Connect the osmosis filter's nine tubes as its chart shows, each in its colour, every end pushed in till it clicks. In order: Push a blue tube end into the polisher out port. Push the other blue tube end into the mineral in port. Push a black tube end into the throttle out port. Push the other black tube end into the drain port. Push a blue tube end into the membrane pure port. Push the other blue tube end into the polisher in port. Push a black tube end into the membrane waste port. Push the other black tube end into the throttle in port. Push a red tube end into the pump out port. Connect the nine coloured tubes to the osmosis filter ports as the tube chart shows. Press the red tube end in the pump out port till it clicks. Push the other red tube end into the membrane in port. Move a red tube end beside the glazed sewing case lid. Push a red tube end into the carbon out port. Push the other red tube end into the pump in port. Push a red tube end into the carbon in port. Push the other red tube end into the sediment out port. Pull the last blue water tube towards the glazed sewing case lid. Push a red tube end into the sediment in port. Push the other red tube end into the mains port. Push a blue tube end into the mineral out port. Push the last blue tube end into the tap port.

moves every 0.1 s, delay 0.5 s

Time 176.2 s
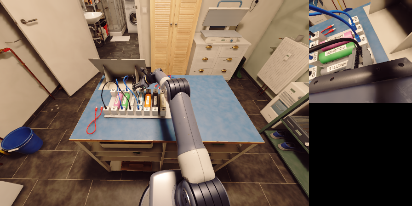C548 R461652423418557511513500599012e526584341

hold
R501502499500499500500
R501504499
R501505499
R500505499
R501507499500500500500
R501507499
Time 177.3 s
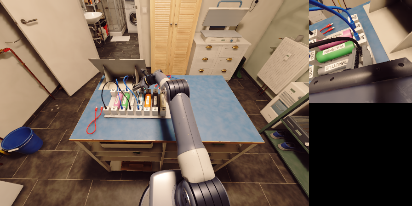C548 R461654423418556510512499599012e526586341

R500513499
R500512499
R500515499
R500517499
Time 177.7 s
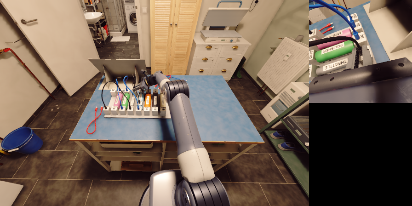C548 R461656424417555510512499599012e526587342

R500500500500500499500
R500500499
hold
hold
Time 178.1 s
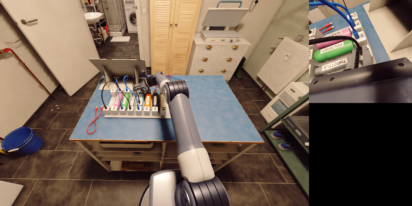C548 R461657424417555510512499599012e526588343

hold
hold
R500501499500500499512
hold
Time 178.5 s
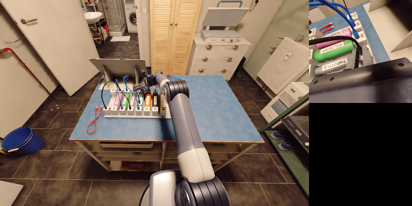C548 R461656423417555510512499599012e526588342

R500499499500500499500
R501498498
R502498498
R505496498
R510493498
R517488497
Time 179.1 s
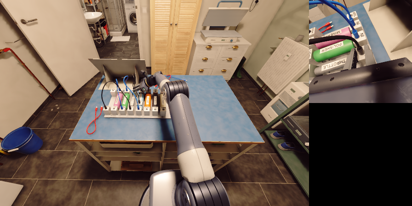C548 R461657423418556510512499599024e526588342

R523485496
R527482496
R527482496
R521485496
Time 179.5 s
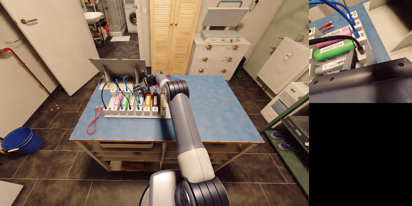C548 R462656423418556510512499599024e526587342

R514490497
R507495498
hold
hold
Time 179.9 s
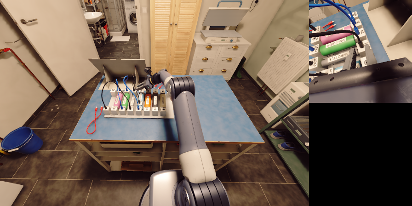C548 R471651422418556510512499599024e531581340

R501499499
R506497499501499499500
R513494498502498498500
R523489497504496497500
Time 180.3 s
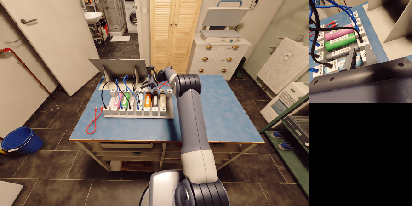C548 R477646421418556510512499599024e534577338

R532487496507493495500
R538486496509491493500
R542487496510489491500
R540490497510488490500
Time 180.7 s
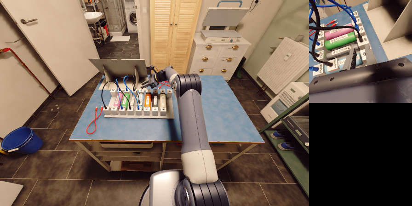C548 R479646421419557510510498599024e535577338

R536494498510488491500
R534496499510488491500
R532497499510488490500
R530498500511488490500
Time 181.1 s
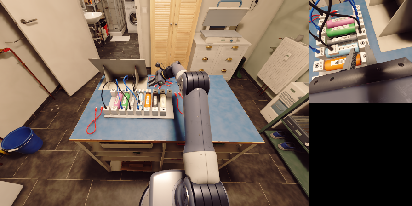C548 R493640420423563508499486599024e540573336

R528500500511488491500
R527501500510488491500
R525502501510488490500
R523503502511488490500
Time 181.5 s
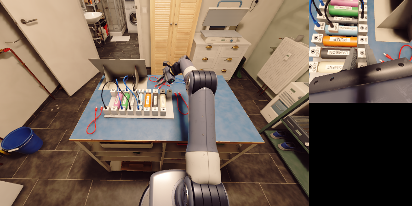C548 R509638420431572505478473594024e546572335

R522504502511488491500
R521504501510488491500
R520505502510488490500
R518505502511489491500
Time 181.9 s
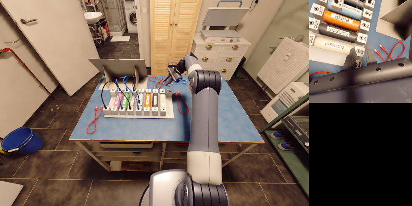C548 R521638420441580505457463582024e549571335

R517506502511489491500
R517506502511488490500
R515507503510488490500
R515507503511488491500
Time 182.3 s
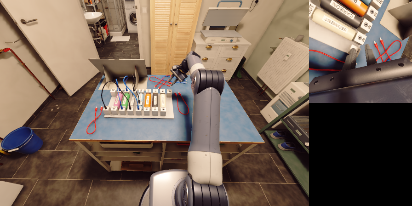C548 R530640421451587509437458566024e551570334

R514507503511488491500
R514507503511488491500
R513508503511489491500
R513508503511489490500
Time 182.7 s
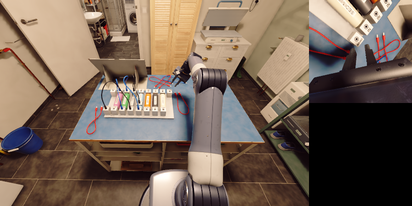C548 R538643423462591516421459546024e551568332

R512508503511488490500
R511509503511488491500
R511511503510488491500
R511512504510488490500
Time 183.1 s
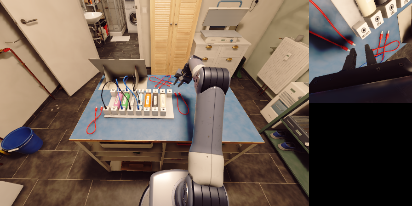C548 R544647425470592525410464524024e552565331

R511514504511488490500
R511517503511488491500
R510520503510489492500
R508522502508492493500
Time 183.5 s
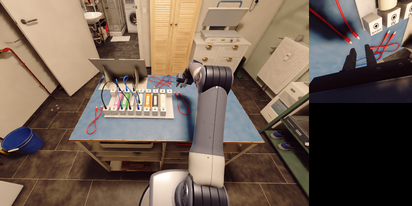C548 R549651426478591535403475502024e552563329

R506522501506494494500
R504516500504496496500
R503510500502498498500
R501504499501499500500
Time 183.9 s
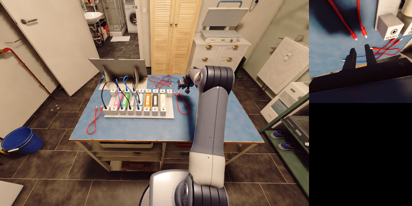C548 R553659429483587546402491481024e553563329

hold
R500499499
hold
hold
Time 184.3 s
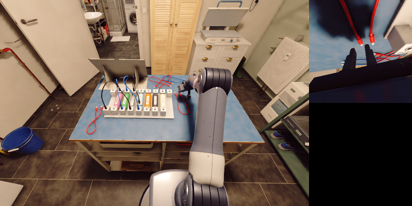C548 R556667429485585551404500473024e554567331

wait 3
R499499499
hold
R500499499
hold
R500501500499500500500
R499506501497501499500
R499510501496501498500
